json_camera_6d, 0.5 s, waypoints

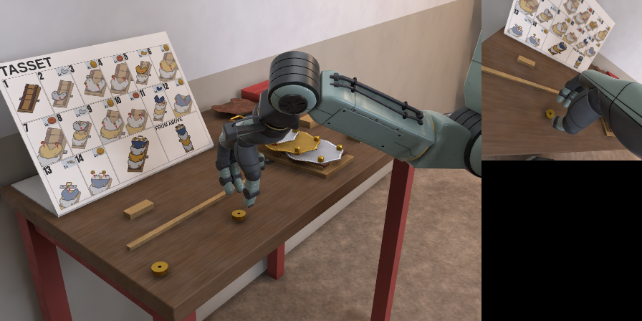R 1 54 851, 1 90 44, -48 -39 79, 34, tips 20 30 149, 31 83 150, 8 82 150, -13 48 80. Base. Camera 1277, -1 -90 -43
{"arm": {"position": [0.001, 0.054, 0.851], "rotation": [-0.880, 0.217, -0.423, -0.475, -0.386, 0.791], "gripper": 0.034, "thumb": [0.020, 0.030, 0.149], "index": [0.031, 0.083, 0.150], "middle": [0.008, 0.082, 0.150], "ring": [-0.013, 0.048, 0.080]}, "base": [0.000, 0.000, 0.000]}

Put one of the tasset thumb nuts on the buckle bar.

{"arm": {"position": [-0.004, 0.091, 0.865], "rotation": [-0.875, 0.216, -0.432, -0.483, -0.373, 0.792], "gripper": 0.033, "thumb": [0.020, 0.030, 0.149], "index": [0.031, 0.083, 0.150], "middle": [0.008, 0.082, 0.150], "ring": [-0.013, 0.048, 0.080]}, "base": [0.000, 0.000, 0.000]}
